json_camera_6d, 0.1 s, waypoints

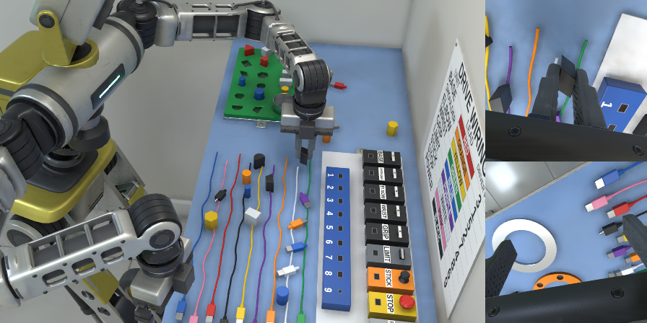R -119 233 942, 0 72 69, 36 -64 68, 110. L 138 -20 1320, 0 72 69, 99 7 -8, 15. Base. Camera 1800, 0 -72 -69
{"right": {"position": [-0.119, 0.233, 0.942], "rotation": [-0.933, -0.248, 0.262, 0.360, -0.644, 0.675], "gripper": 0.110}, "left": {"position": [0.138, -0.020, 1.320], "rotation": [0.109, -0.685, 0.720, 0.994, 0.075, -0.079], "gripper": 0.015}, "base": [0.000, 0.000, 0.000]}

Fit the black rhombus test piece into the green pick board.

{"right": {"position": [-0.119, 0.233, 0.942], "rotation": [-0.933, -0.247, 0.262, 0.360, -0.643, 0.676], "gripper": 0.110}, "left": {"position": [0.118, -0.070, 1.328], "rotation": [0.112, -0.683, 0.721, 0.994, 0.075, -0.084], "gripper": 0.000}, "base": [0.000, 0.000, 0.000]}
